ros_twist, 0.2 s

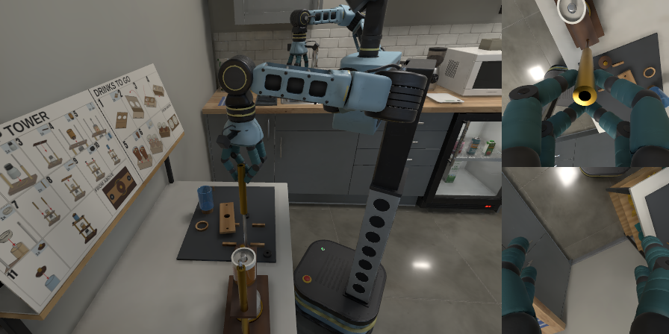R 378 -160 478, 0 0 -100, 0 100 0, 112, tips 19 -66 131, 19 66 131, -19 66 131, -19 -66 131. L 163 596 399, -3 0 -100, 99 12 -3, 10, tips 19 14 130, 19 -13 131, -19 -5 130, -19 5 130. Base. Camera -142 1022 719, 49 -71 -50, -84 -55 -3

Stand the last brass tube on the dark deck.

right_twist: {linear: {x: 0.000, y: 0.000, z: 0.000}, angular: {x: 0.00, y: 0.00, z: 0.00}}
right_gripper: {position: 0.112}
right_thumb: {thumb_x: 0.000, thumb_y: 0.000, thumb_z: 0.000}
right_index: {index_x: 0.000, index_y: 0.000, index_z: 0.000}
right_middle: {middle_x: 0.000, middle_y: 0.000, middle_z: 0.000}
right_ring: {ring_x: 0.000, ring_y: 0.000, ring_z: 0.000}
left_twist: {linear: {x: -0.003, y: 0.004, z: -0.023}, angular: {x: 0.00, y: 0.00, z: 0.00}}
left_gripper: {position: 0.000}
left_thumb: {thumb_x: 0.000, thumb_y: 0.000, thumb_z: 0.000}
left_index: {index_x: 0.000, index_y: 0.000, index_z: 0.000}
left_middle: {middle_x: 0.000, middle_y: 0.000, middle_z: 0.000}
left_ring: {ring_x: 0.000, ring_y: 0.000, ring_z: 0.000}
cmd_vel: {linear: {x: 0.000, y: 0.000}, angular: {z: 0.00}}
